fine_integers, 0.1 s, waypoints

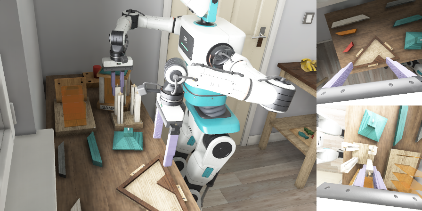R 436 -36 153, -1 0 -100, 99 10 -1, 24. L 345 499 235, 6 0 -100, 2 -100 0, 128. Base. Camera 553 1229 816, -21 -84 -49, -98 20 8
43612,-3554,15296,-21043,-23263,43,2369,34452,49914,23466,31396,382,925,12800,0,0,0

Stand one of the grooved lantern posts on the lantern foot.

43612,-3554,22296,-20976,-23422,20,11,34420,49920,23460,31423,331,774,12800,-2,0,2
